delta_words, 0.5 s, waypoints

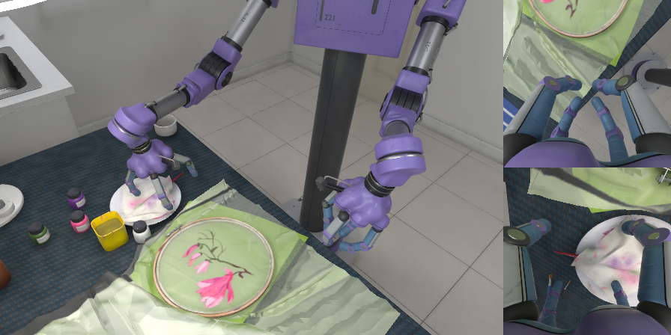R -270 798 838, 18 96 20, -94 23 -24, 172, tips 0 -96 179, 93 1 180, 0 96 179, -96 0 179. L 217 699 550, -29 96 4, -58 -21 79, 35, tips 0 27 179, 27 0 179, 0 -27 179, -26 0 179. Camera 844, 1 66 75, 100 -1 0

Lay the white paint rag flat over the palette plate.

R right 6 near 1 cw 1 tipright 1 open 13t500494500i516499498m501508499r494500500 L right 0 open 1t500499500i500500500m500500500r500500500
